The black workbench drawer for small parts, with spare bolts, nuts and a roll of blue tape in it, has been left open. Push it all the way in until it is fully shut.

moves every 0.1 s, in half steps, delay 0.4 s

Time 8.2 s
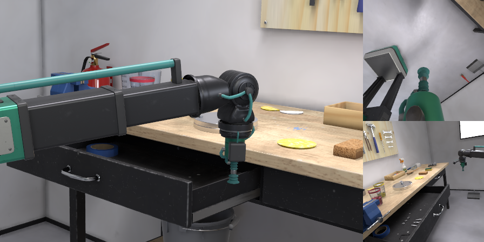C511 R527593543500600500600500506040e505548532

hold
R496502505502500499500
R487504513505500497500
R473510529509500492500
R457516544513500487500
R444522557518500484500
R434526568522500482500
R432526572522500482500
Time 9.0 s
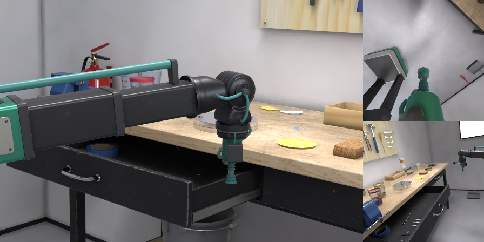C511 R525594546503600504600497506040e501549533

R432526572523500481500
R432526572523500481500
R431526570522500479500
R432526572522500479500
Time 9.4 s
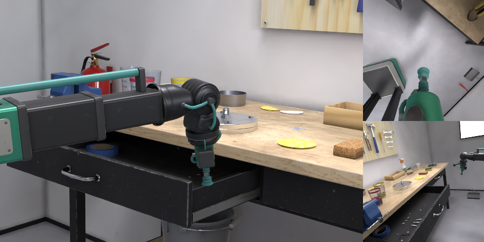C511 R511600560516597518598483504040e483555538

R428528574523500481500
R430528573523500481500
R432528572523498481500
R433526573523498481500
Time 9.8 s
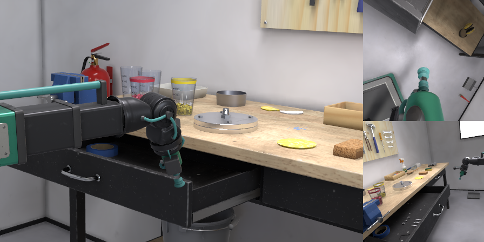C511 R497605575530589533595468500040e462563543

R433526573523500481500
R432526576523500481500
R435526574523500481500
R439528576523500481500
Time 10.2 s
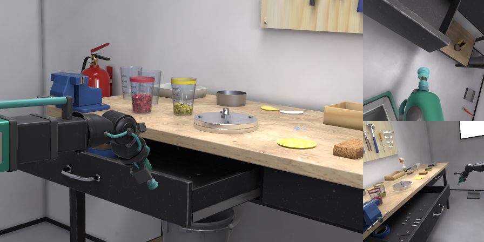C511 R482611591542577548589455494040e444573550

R439528579522500479500
R445524575520500480500
R456520565518500484500
R465518560516500488500
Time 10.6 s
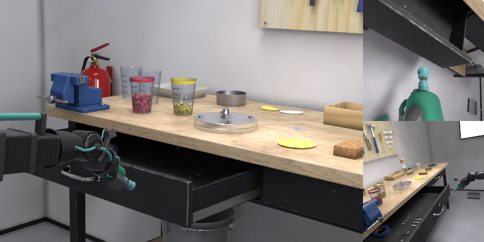C511 R468617607553561559581444485040e428584558

R472516558514498489500
R477514557514498489500
R481512557514500489500
R489512550512500490500
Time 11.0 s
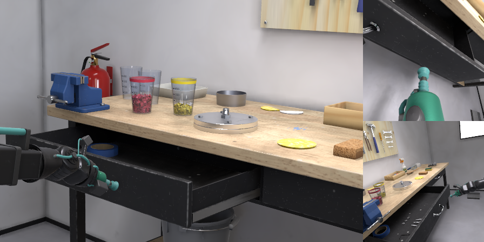C511 R458622622560545566574437477040e417594569

R498508539509500492500
R502504522507500496500
R503500508
hold
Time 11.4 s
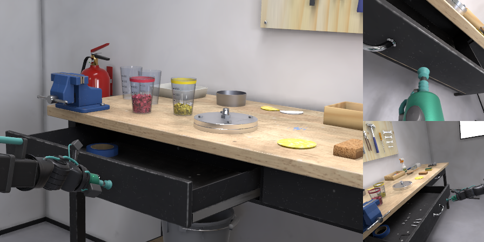C511 R453625634562534571569433471040e413602578

hold
R506502510502500496500
R511502521504500495500
R517502527504500495500
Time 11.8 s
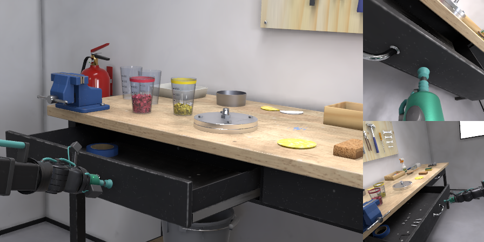C511 R454625637563530572567433469040e413604580

R520500528505500497500
R526500531505502497500
R535500540504502495500
R550500556504502495500
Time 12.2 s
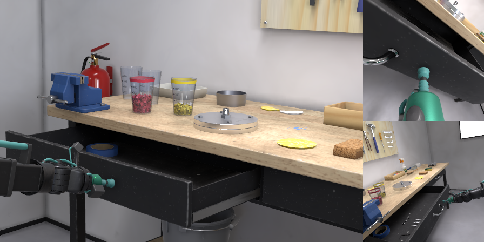C511 R456626641563527572566432468040e415606584

R559500567504500495500
R566500574504500495500
R567500576505502497500
R569500579507502496500
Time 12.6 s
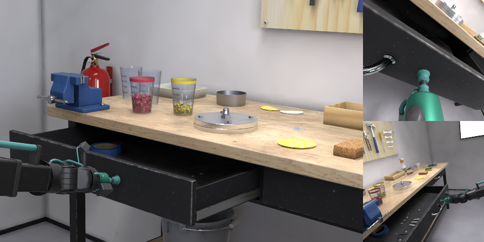C511 R462626648565522573563431465040e420608591

R568500578504500495500
R568500578504500495500
R568498578504502495500
R565498577505502497500
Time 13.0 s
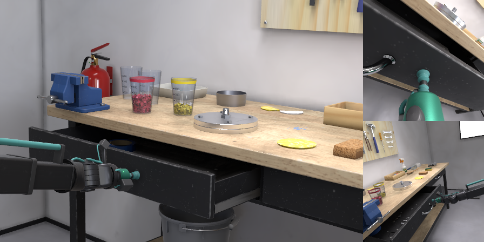C511 R475626663566517573560430461040e432611606

R565498577
R563498574502500499500
R556500566501500497500
R545500552
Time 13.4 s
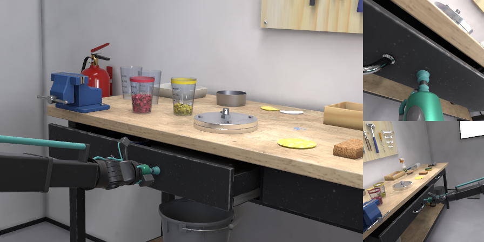C511 R489626678567512573558430459040e445614621

R534500542
R526498533
R520498528
R518498524
